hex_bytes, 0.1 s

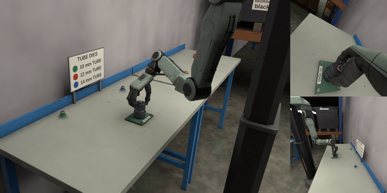R 6 595 1234, 0 100 0, -84 0 -55, 54, tips 19 19 149, 31 91 150, 8 92 150, -13 49 79. Camera 684, 2 41 91, 100 -6 0

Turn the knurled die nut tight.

8058038007FF800835AB0800800800800800800800800800800800800
